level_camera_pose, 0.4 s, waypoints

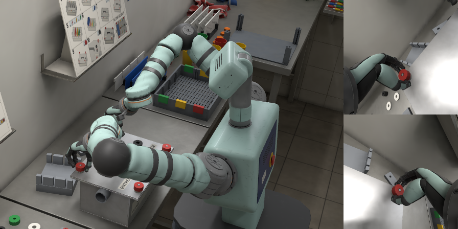R -85 1095 1632, 0 100 0, -73 0 68, 32, tips 11 17 104, 20 62 105, 5 62 105. L -166 1095 1418, 0 100 0, 87 0 -49, 32, tips 12 -17 104, 21 -61 105, 5 -61 105. Base. Camera 1256, 6 53 85, 99 -11 0
R479774658500600500427500568032t500500500i500500500m500500500 L458774605500600500587500451032t500500500i500500500m500500500 B500500500

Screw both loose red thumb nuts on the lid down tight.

R479774658500600500401500488027t502504500i500497500m500496500 L458774605500600500593500536025t501495500i499504500m500504500
